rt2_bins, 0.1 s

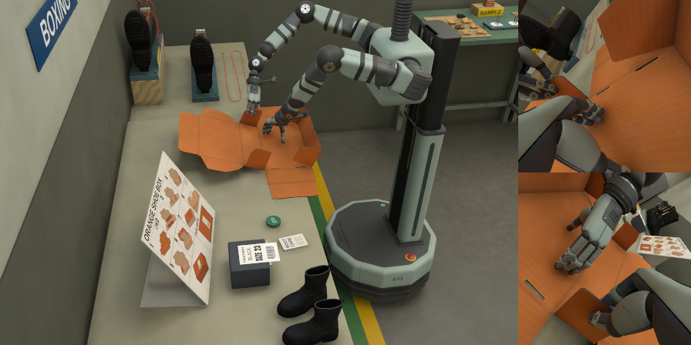R 580 -153 857, 18 0 -98, 11 99 2, 0, tips 10 30 105, 14 40 105, 4 42 104, -10 43 102. L 497 -61 794, 2 -2 -100, -48 88 -3, 81, tips 12 8 103, 17 -89 104, 6 -81 105, -11 -90 103. Base. Camera 790 1695 1890, -10 -81 -58, -99 13 -1

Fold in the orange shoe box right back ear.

0 122 128 128 128 126 128 255 128 128 128 128 128 128 128 128 128 128 128 128 128 128 128 128 128 128 12 128 128 128 128 129 128 128 127 128 128 128 128 128 128 128
